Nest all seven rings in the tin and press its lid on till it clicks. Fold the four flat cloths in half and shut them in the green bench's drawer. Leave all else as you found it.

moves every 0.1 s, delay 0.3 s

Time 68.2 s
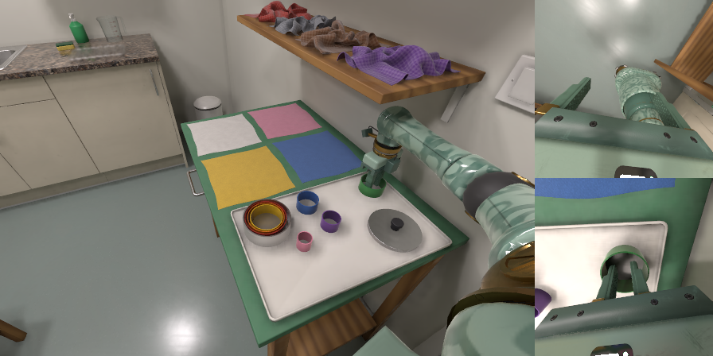C542 R577633389500600500584500555023e590572318 L417617251500600500583500555110e373562194 E467542

hold
R501499500500500500511
R500500500
hold
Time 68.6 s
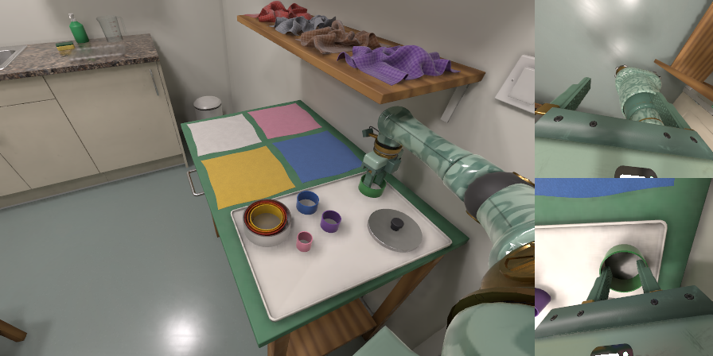C542 R577633389500600500584500555044e591572318 L417617251500600500583500555110e373562193 E467542

hold
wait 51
R500495499
R500489499
R499484499
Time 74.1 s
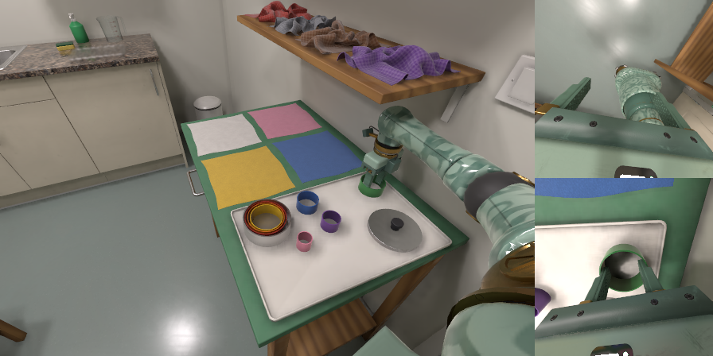C542 R577633389500600500584500555049e591572318 L417617251500600500583500555110e373562194 E467542

R495482498
R484486494
R470491488
R460495483
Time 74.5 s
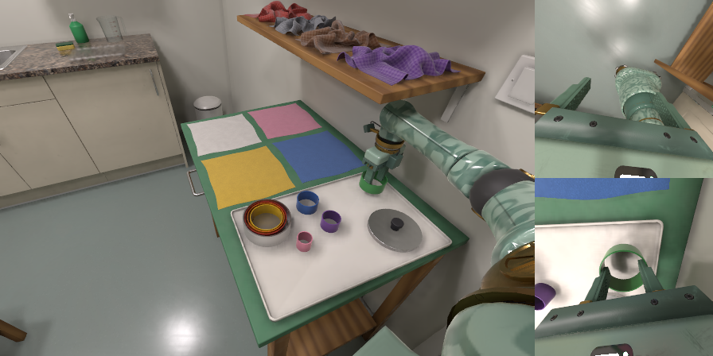C542 R577628389500600500584500555049e592570318 L417617251500600500583500555110e373562194 E467542

R454495480e497506499
R452495479e493508501
R451495479499500501500
R450496479
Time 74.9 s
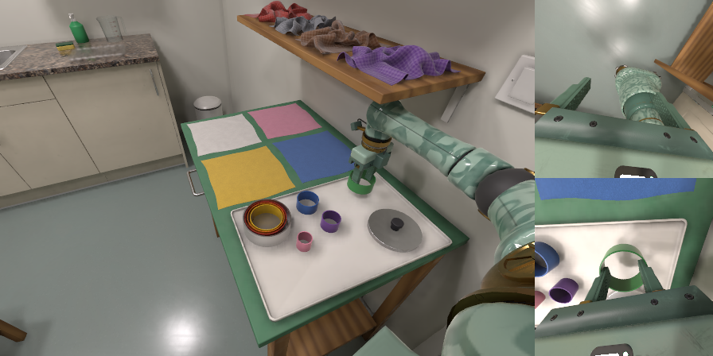C542 R563624383501600501584499555049e594569317 L417617251500600500583500555110e373562194 E467542

R450496479
R452496479
R452496479
R451495479e475509509
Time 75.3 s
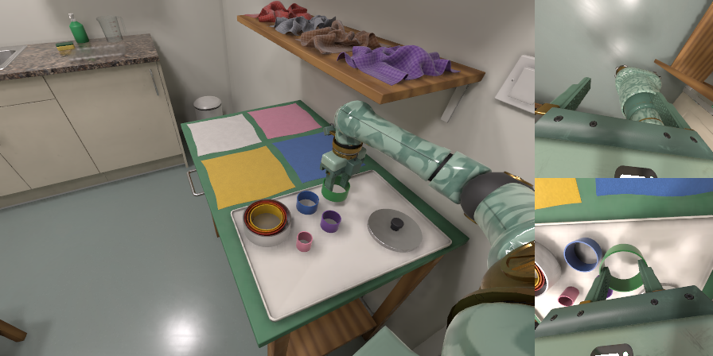C542 R542622374500600500584500555049e590572318 L417617251500600500583500555110e373562194 E467542

R452494480e472508510
R454496480e472507509
R456499480e471506508
R458500481e470506507
